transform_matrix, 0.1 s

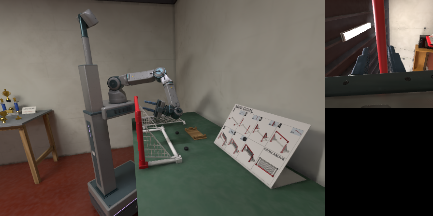R 25 -409 290, -77 54 34, -28 19 -94, 33. Base. Camera -549 -1131 492, 69 68 -24, 69 -72 -4
matrix: 0.570 -0.281 -0.772 0.025 0.821 0.190 0.538 -0.409 -0.004 -0.941 0.339 0.290; gripper: 0.033
base: 0.000 0.000 0.000

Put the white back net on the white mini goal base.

matrix: 0.569 -0.282 -0.773 0.028 0.822 0.190 0.536 -0.412 -0.004 -0.940 0.340 0.290
